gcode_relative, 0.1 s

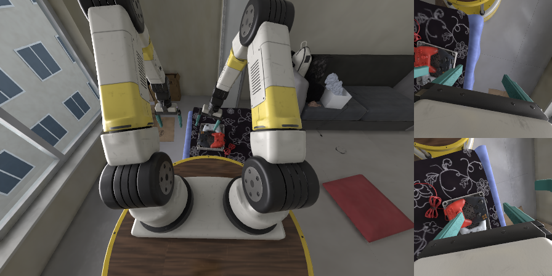R 590 20 232, 3 29 -96, 6 95 30, 109. L 566 233 260, 0 0 -100, 0 100 0, 110. Camera -56 2 840, 67 1 -75, 2 -100 0

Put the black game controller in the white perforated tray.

T1 G91 G1 X-0.6 Y0.3 Z0.3
